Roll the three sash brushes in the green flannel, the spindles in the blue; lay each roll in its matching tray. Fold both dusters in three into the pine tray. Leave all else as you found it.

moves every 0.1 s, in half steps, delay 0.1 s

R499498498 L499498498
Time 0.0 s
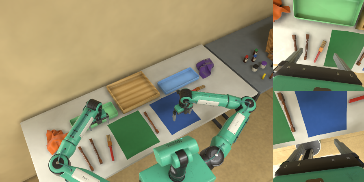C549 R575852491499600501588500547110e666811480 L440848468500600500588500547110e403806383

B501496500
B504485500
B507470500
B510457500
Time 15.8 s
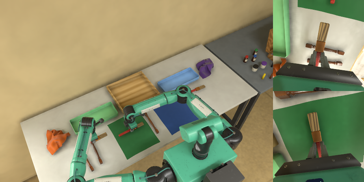C549 R488887486500600500551500414015e577821512 L428871454500600501551501414015e427821361

R502502499
R504504499
R504504499
hold
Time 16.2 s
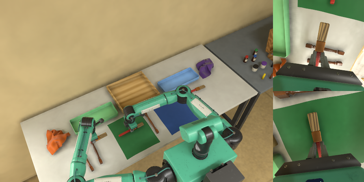C549 R488888486500600500551500414015e577821512 L428871454500600501551501414015e427821361

R502502499
R502502499
R502502499
R502502499
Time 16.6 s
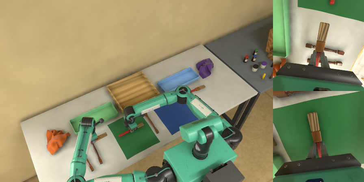C549 R488889486500600500551500414015e577822512 L428871454500600501551501414015e427821361

R504502499
R504502499
R504504499
R502496499
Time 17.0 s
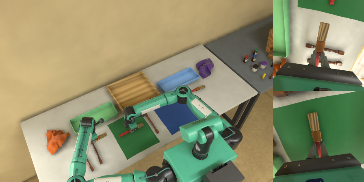C549 R488889486500600500551500414015e577822512 L428871454500600501551501414015e427821361

hold
hold
R504498499
hold
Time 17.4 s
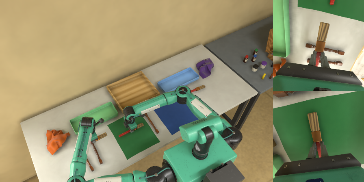C549 R488889486500600500551500414015e577822512 L428871454500600501551501414015e427821361

hold
R502498499500500500511
hold
hold
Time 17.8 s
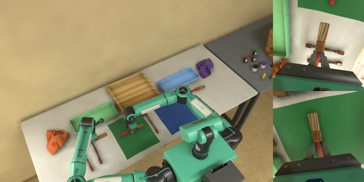C549 R488889486500600500551500414026e577822512 L428871454500600501551501414015e427821361

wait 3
R504478499
R506454500
R520436511
R539436524
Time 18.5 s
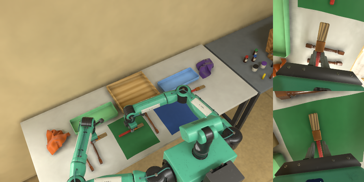C549 R490881486500600500551500414026e579818513 L428871454500600501551501414015e427821361

R561456542
R577482554500502500503
R583496560
R583498560
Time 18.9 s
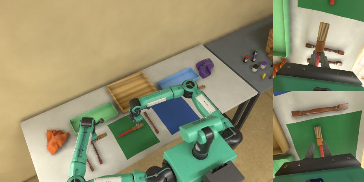C549 R504876497499600501550501414029e594814522 L428871455500600501551501414015e427821361

R583498558498502499500
R585498558
R585498558
R583498558
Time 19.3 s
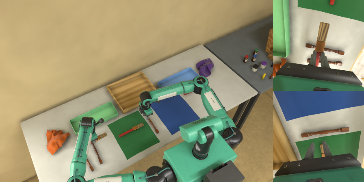C549 R521876510500600500549500413029e613815528 L428871454500600501551501414015e427821361

R583498560500502500500
R583498560500502500503
R583498560
R583498558
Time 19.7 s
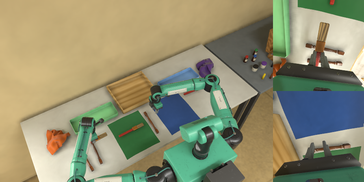C549 R538875523499600500549500413032e631815531 L428871454500600501551501414015e427821361

R585498558499502498500e577496499
R585498558
R583496558500502500500
R583496560500502500503
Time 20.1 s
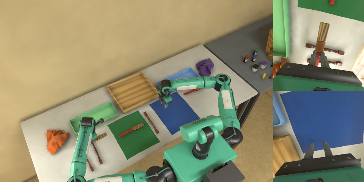C549 R555875536500600500548500412032e648815531 L428871454500600501551501414015e427821361

R583498560
R581498561
R581498561500502500500
R583498558
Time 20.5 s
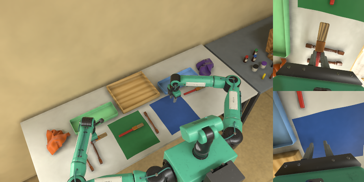C549 R570875548500600500547500412035e663817528 L428871454500600501551501414015e427821361

R583498558e555496481
R583498560500502500500
R583496558
R583496558500502500503
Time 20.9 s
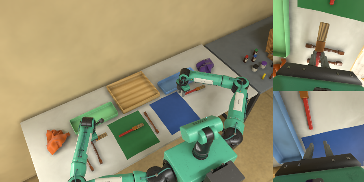C549 R588875561500600499546500411035e675817524 L428871454500600501551501414015e427822361

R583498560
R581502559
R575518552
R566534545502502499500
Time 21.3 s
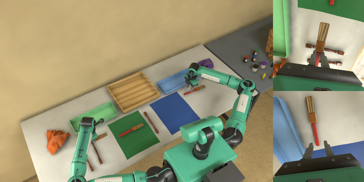C549 R607876575500600499545500411038e682819520 L428871454500600501551501414015e427822361

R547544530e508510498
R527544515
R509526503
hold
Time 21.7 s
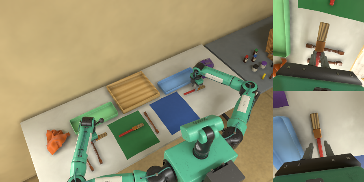C549 R614885579500600500545500411038e685821519 L428871455500600501551501414015e427820361

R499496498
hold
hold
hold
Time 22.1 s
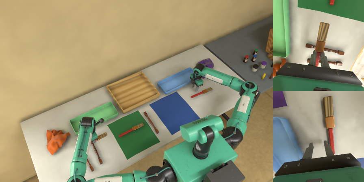C549 R613885579500600500545500411038e685821519 L428871455500600501551501414015e427820361

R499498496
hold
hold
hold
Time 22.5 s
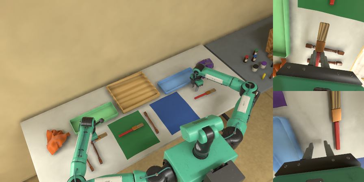C549 R613885579500600500545500411038e685821519 L428871455500600501551501414015e427820361

R508486493
R521474487
R543474476500498500500
R561484467
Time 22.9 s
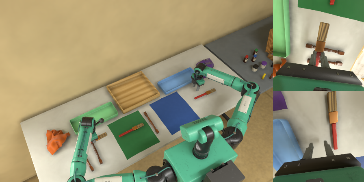C549 R618881577500600500545500411038e689820517 L428871455500600501551501414015e427820361

R572494461500496500500
R568502462
R548516473498498501500
R527524485
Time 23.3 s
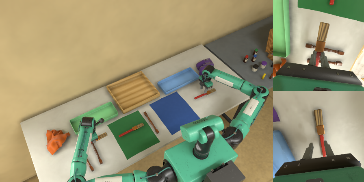C549 R631883569500600500547500412038e701821508 L428871454500600501551501414015e427820361

R511520495
hold
hold
hold
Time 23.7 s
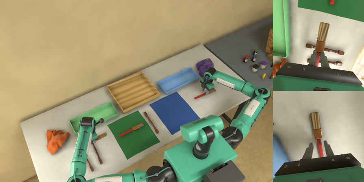C549 R632885569500600500547500412038e702822508 L428871455500600501551501414015e427820361

R503506497
R503516497502500499500
R503520497
R503518497
R503512497500502500500
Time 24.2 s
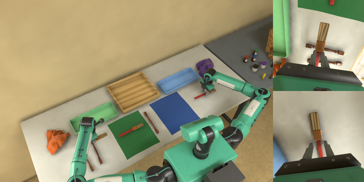C549 R633888569500600500547500412038e702823507 L428871455500600501551501414015e427820361

hold
hold
hold
R499496498500500500462
hold
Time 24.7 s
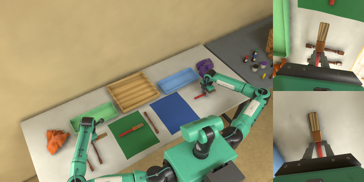C549 R633889569500600500546500411037e702823507 L428871455500600501551501414015e427820361

hold
hold
hold
hold
R499478498
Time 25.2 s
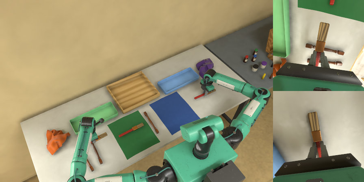C549 R633889569500600500546500411015e702823507 L428871455500600501551501414015e427820361

R497456497
R482434489
R464430479
R440448468e473478521
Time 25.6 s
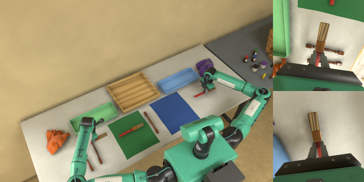C549 R630879568500600500546500411015e701821508 L428871455500600501551501414015e427820361

R422478457500498500500
R413492454
R412496452
R412498452
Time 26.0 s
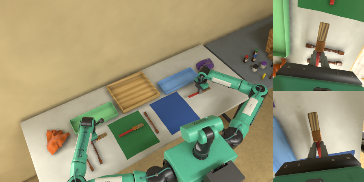C549 R611874558500600500547500412015e693818514 L428871455500600501551501414015e427821361

R412500452500498500500
R412500452
R412498452e435490534
R410498452e431488534
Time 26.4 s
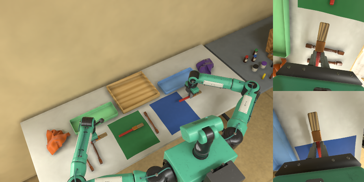C549 R595875549501600500548500412015e681817521 L428871455500600501551501414015e427821361

R412498452e428494532
R412500452500498500500e421494530
R413498454
R413498454
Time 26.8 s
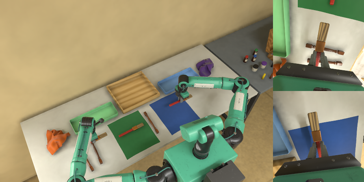C549 R575875539501600500548500413015e665816527 L428871454500600501551501414015e427821361

R413496454
R415498453501498502500
R415498453
R413498454
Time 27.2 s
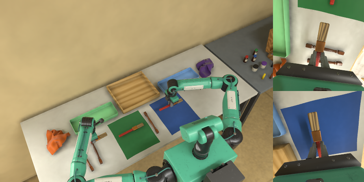C549 R554875528500600500549500413015e647815531 L428871454500600501551501414015e427821361

R413498454e403496505
R413500454e406492500
R412500452501498502500
R415498453
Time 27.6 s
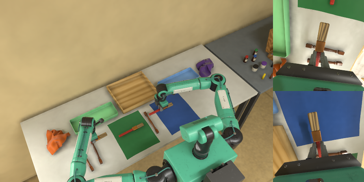C549 R535875518500600500550500413015e626814531 L428871454500600501551501414015e427821361

R415496455
R415498453
R413500454
R413498454502498501500
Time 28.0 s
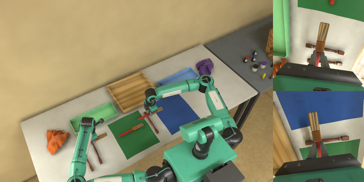C549 R516875508500600500550500413015e607815527 L428871454500600501551501414015e427821361

R413498454
R415498453
R415502453
R420518456501498502500
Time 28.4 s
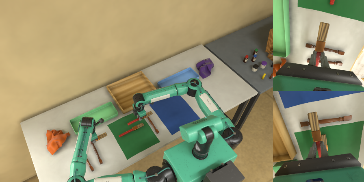C549 R497875498500600500551500414015e587816518 L428871454500600501551501414015e427821361

R429534461
R451542471
R474538483
R491524492
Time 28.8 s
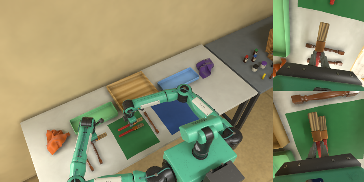C549 R486882491500600500551500414015e576821511 L428871454500600501551501414015e427821361

R499508498
R502498499
hold
hold
hold
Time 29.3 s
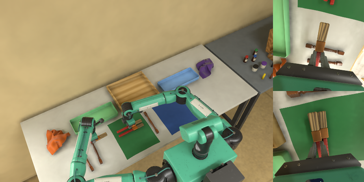C549 R485885491500600500551500414015e575821511 L428871454500600501551501414015e427821361

R504498501
hold
hold
R504498499
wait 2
R502502501
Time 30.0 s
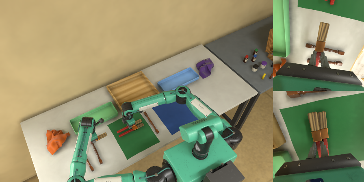C549 R485885491500600500551500414015e576821511 L428871454500600501551501414015e427821361

R501508504
R501510502
R502508499
R502504499
